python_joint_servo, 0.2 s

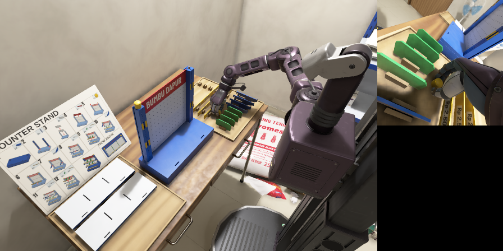R joints 89 76 -118 84 137 -52 -91, 415 -360 23, 0 0 -100, 29 96 0, 22, tips 13 21 104, 20 56 105, 5 55 105, -8 34 55, -18 33 49. Torso joints 576. Base. Camera 172 545 873, 29 -64 -72, -91 -41 0
arm.servo_j([1.545, 1.323, -2.066, 1.466, 2.383, -0.912, -1.582])
arm.gripper.move(0.022)
arm.move_thumb(0.013, 0.021, 0.104)
arm.move_index(0.020, 0.056, 0.105)
arm.move_middle(0.005, 0.055, 0.105)
arm.move_ring(-0.008, 0.034, 0.055)
arm.move_little(-0.018, 0.033, 0.049)
torso.move(0.576)
base.move(0.000, 0.000, 0.000)

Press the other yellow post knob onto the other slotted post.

arm.servo_j([1.543, 1.321, -2.066, 1.466, 2.384, -0.910, -1.583])
arm.gripper.move(0.015)
arm.move_thumb(0.013, 0.024, 0.104)
arm.move_index(0.020, 0.051, 0.105)
arm.move_middle(0.005, 0.050, 0.105)
